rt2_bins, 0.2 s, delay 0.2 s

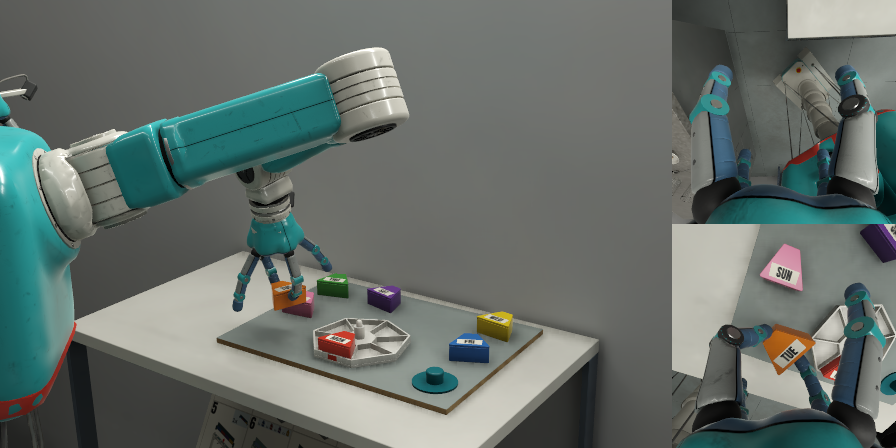R 298 -483 87, 17 -10 -98, -88 -47 -10, 38, tips 0 -26 123, 80 0 120, 0 25 123, -80 0 119. L 351 -52 282, 0 0 -100, 0 -100 0, 126, tips 0 73 123, 73 0 123, 0 -73 123, -73 0 123. Base. Camera -1050 -451 621, 95 -8 -31, -9 -100 -3

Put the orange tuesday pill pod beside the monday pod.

0 119 118 127 128 128 47 208 128 128 128 128 128 128 128 128 128 128 128 128 128 128 128 128 128 128 0 128 128 128 128 128 128 128 128 128 128 128 128 128 128 128
